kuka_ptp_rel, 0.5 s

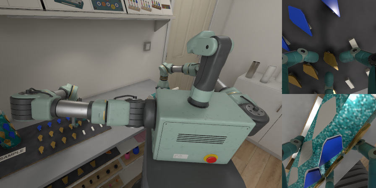R joints 98 -2 -115 57 -96 93 -14, 575 20 71, -5 -4 -100, -77 -64 7, 83, tips 0 -59 147, 39 24 146, -37 24 146. L joints 55 102 -76 105 -112 81 -74, 268 594 25, 0 0 -100, 57 -82 0, 43, tips 0 30 133, 25 -15 133, -26 -15 132. Torso joints 328. Base. Camera -335 196 659, 84 0 -54, 3 -100 5

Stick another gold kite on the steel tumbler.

R: PTP_REL {A1 0.68, A2 7.52, A3 3.46, A4 15.01, A5 -4.51, A6 -11.56, A7 13.82}
R: GRIP(67.8)
L: PTP_REL {A1 -0.25, A2 -0.43, A3 -0.69, A4 -0.09, A5 0.00, A6 -1.07, A7 1.22}
L: GRIP(33.1)
L: SET_thumb({thumb_x 0.0, thumb_y -6.8, thumb_z 0.5})
L: SET_index({index_x -4.3, index_y 3.0, index_z 0.1})
L: SET_middle({middle_x 3.7, middle_y 2.0, middle_z 0.1})
